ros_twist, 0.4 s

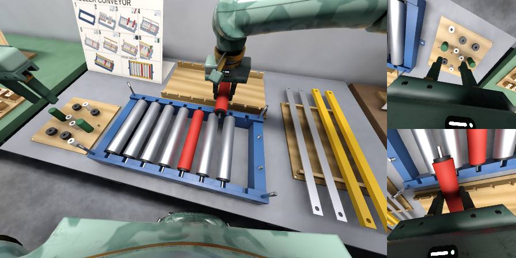R 530 -77 104, 4 -9 -99, 18 98 -8, 37. L 439 425 154, 0 0 -100, 1 100 0, 43. Base. Head 3 57. Camera 204 4 402, 54 3 -84, 5 -100 0

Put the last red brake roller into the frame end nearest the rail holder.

right_twist: {linear: {x: -0.220, y: -0.064, z: 0.001}, angular: {x: -0.13, y: 0.03, z: 0.00}}
right_gripper: {position: 0.027}
left_twist: {linear: {x: 0.000, y: 0.000, z: 0.000}, angular: {x: 0.00, y: 0.00, z: 0.00}}
left_gripper: {position: 0.043}
cmd_vel: {linear: {x: 0.000, y: 0.000}, angular: {z: 0.000}}
head: {pan: 0.00, tilt: 0.00}
